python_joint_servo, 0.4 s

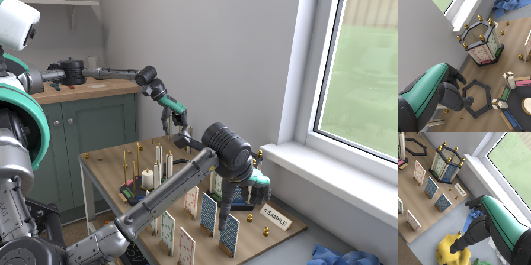R joints 14 65 20 102 84 -85 -20, 469 -438 237, 0 2 -100, 89 46 1, 96, tips 15 -12 123, 21 106 124, 4 106 125, -13 107 122, -28 104 102. L joints 93 44 -83 101 70 -63 31, 566 81 204, -1 1 -100, -87 49 1, 20, tips 15 -22 125, 15 -72 126, 6 -43 74, -10 -41 66, -22 -39 60. Torso joints 231. Base. Camera 119 -873 637, 46 80 -38, 87 -48 4
right.servo_j([0.249, 1.142, 0.350, 1.779, 1.461, -1.478, -0.358])
right.gripper.move(0.096)
right.move_thumb(0.015, -0.012, 0.123)
right.move_index(0.021, 0.106, 0.124)
right.move_middle(0.004, 0.106, 0.125)
right.move_ring(-0.013, 0.107, 0.122)
right.move_little(-0.028, 0.104, 0.102)
left.servo_j([1.630, 0.763, -1.440, 1.762, 1.215, -1.100, 0.547])
left.gripper.move(0.020)
left.move_thumb(0.015, -0.022, 0.125)
left.move_index(0.015, -0.072, 0.126)
left.move_middle(0.006, -0.043, 0.074)
left.move_ring(-0.010, -0.041, 0.066)
left.move_little(-0.022, -0.039, 0.060)
torso.move(0.231)
base.move(0.000, 0.000, 0.000)

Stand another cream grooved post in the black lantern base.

left.servo_j([1.619, 0.765, -1.439, 1.548, 1.161, -1.081, 0.578])
left.move_index(0.014, -0.072, 0.126)
left.move_ring(-0.010, -0.041, 0.065)
left.move_little(-0.021, -0.039, 0.060)
